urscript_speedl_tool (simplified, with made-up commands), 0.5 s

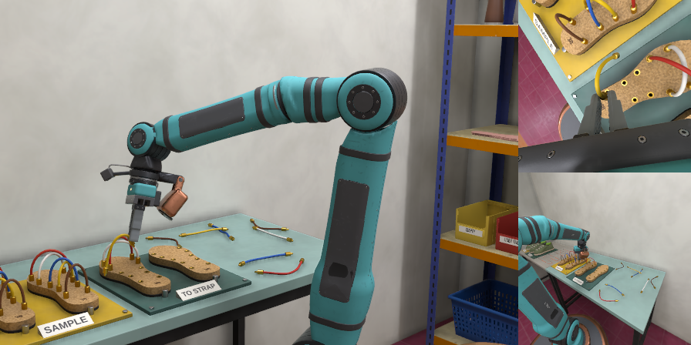R -288 490 1559, -15 94 -31, -34 24 91, 11. Camera 627, 0 21 98, 100 -1 0

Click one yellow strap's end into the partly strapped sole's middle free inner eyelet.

speedl(in_tool([-0.085, 0.075, 0.018, 0.09, 0.44, -0.02]), a=5)
rq_move(254)
